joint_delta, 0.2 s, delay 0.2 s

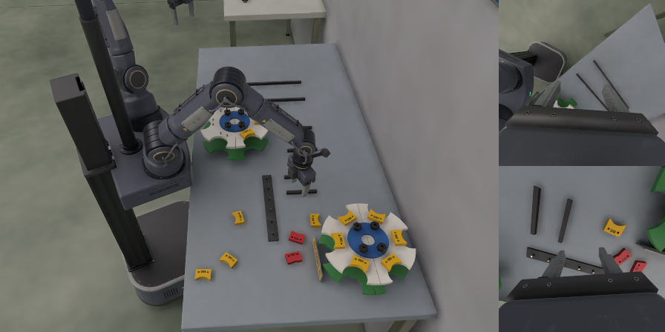R joints 12 37 -25 86 -3 49 -30, 465 -451 934, 0 0 -100, 0 -100 0, 65. L joints 20 0 8 86 -20 90 -80, 365 386 1222, 0 0 -100, 92 39 0, 81. Torso joints 575. Base. Camera -81 -1185 2036, 29 61 -74, 90 -44 -1

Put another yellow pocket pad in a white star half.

R601611477337590534623500 B500500500
